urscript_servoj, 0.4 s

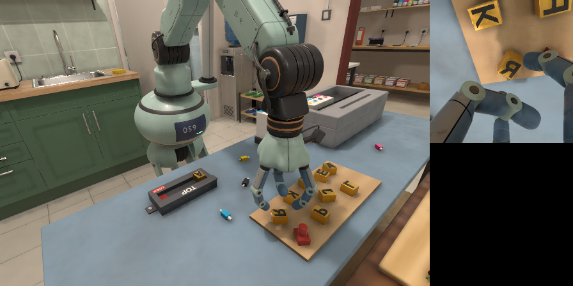R joints 11 49 73 2 50 28, 587 -114 59, 0 1 -100, 76 -65 -1, 48, tips 0 29 102, 29 17 147, -30 17 147. Torso joints 282. Base. Camera 802 -419 371, -73 52 -45, 61 79 -7
servoj([0.1886, 0.8572, 1.2827, 0.0433, 0.8773, 0.4896])
rq_move(168)
set_thumb([0.000, 0.029, 0.102])
set_index([0.029, 0.017, 0.147])
set_middle([-0.030, 0.017, 0.147])
set_torso([0.282])
set_base([0.000, 0.000, 0.0000])

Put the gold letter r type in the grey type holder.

servoj([0.1860, 0.8970, 1.2783, 0.0442, 0.8407, 0.4909])
set_thumb([0.000, 0.028, 0.102])
set_middle([-0.029, 0.017, 0.147])
